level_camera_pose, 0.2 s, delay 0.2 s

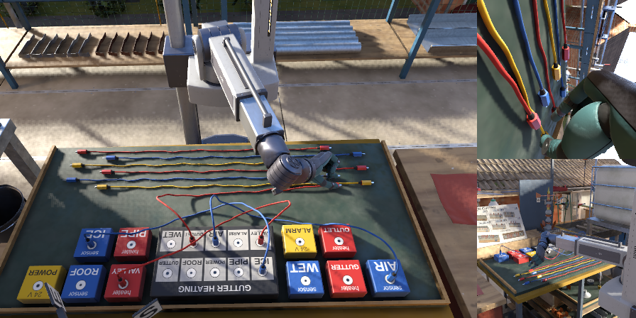R 277 793 585, 78 61 -16, 18 3 98, 7, tips 15 29 122, 15 66 123, 6 36 87, -9 32 78, -18 32 70. Base. Camera 849, 0 77 64, 100 0 0
R569698396578561484518503598007t500500500i500500500m500500500r500500500l500500500 B500500500

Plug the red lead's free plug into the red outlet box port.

R569704396577561481522504598007m499500500r500500499l501500500
